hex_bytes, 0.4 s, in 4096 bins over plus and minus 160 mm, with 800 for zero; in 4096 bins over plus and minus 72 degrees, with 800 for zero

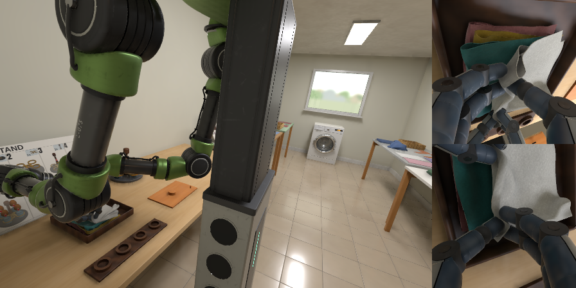R -405 498 658, -5 88 47, 42 -41 81, 0, tips 0 -8 145, 12 3 148, -12 5 146. L -481 499 691, 39 88 26, 34 -41 85, 0, tips 0 8 145, 12 -5 145, -12 -3 148. Base. Camera 1381, 3 26 97, 99 -11 0

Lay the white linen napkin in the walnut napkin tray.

8027ED80D800800800FFA8007F180C80081380C8008108088077E88007F77FB800FFF8008178108007EA8098007EF814800800800
